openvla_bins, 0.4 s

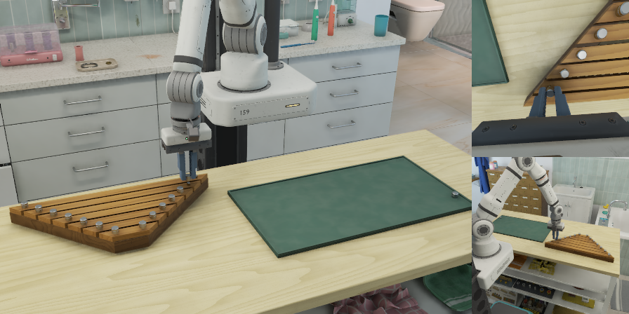R -117 41 1408, -1 89 45, -94 15 -32, 14. Base. Camera 746, 1 -89 -45

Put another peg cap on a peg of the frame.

128 134 130 128 128 128 0 128 128 128
